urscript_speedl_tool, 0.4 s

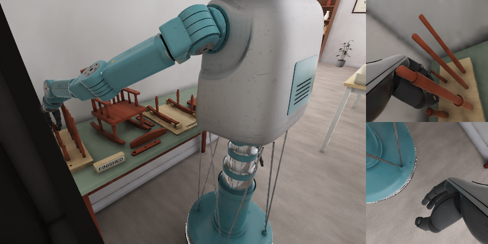R 451 794 892, 50 74 -45, -56 67 49, 30, tips 15 24 124, 21 69 125, 4 69 125. L -566 442 742, 0 100 0, 95 0 -30, 25, tips 15 -26 125, 24 -66 125, 7 -67 125. Base. Camera 1260, 0 49 87, 100 0 0

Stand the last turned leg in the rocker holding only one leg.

speedl(in_tool([0.000, 0.000, 0.000, 0.00, 0.00, 0.00]), a=5) # right
rq_move(176) # right
set_thumb([0.000, 0.000, 0.000]) # right
set_index([0.000, 0.000, 0.000]) # right
set_middle([0.000, 0.000, 0.000]) # right
speedl(in_tool([0.000, 0.000, 0.000, 0.00, 0.00, 0.00]), a=5) # left
rq_move(217) # left
set_thumb([0.000, -0.014, 0.000]) # left
set_index([0.000, 0.013, 0.000]) # left
set_middle([0.000, 0.009, 0.000]) # left
set_base([0.000, 0.000, 0.000])
